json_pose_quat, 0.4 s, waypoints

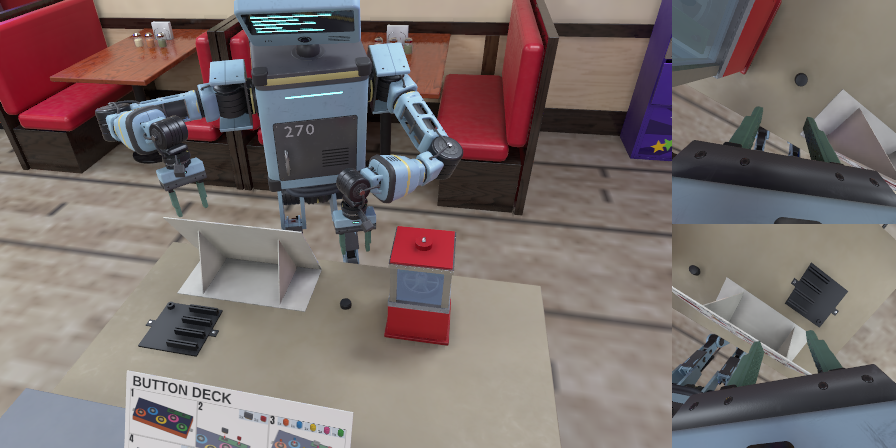R 375 -372 348, 15 7 -99, 41 -91 0, 60. L 443 55 192, -1 0 -100, 0 -100 0, 58. Base. Camera 1537 -127 1074, -81 10 -58, 15 99 -5
{"right": {"position": [0.375, -0.372, 0.348], "rotation": [0.020, -0.974, -0.211, -0.083], "gripper": 0.060}, "left": {"position": [0.443, 0.055, 0.192], "rotation": [0.001, -1.000, 0.002, 0.003], "gripper": 0.058}, "base": [0.000, 0.000, 0.000]}

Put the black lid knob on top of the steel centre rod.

{"right": {"rotation": [0.021, -0.974, -0.211, -0.083]}, "left": {"position": [0.473, 0.019, 0.126], "rotation": [-0.001, -1.000, 0.002, 0.000]}}
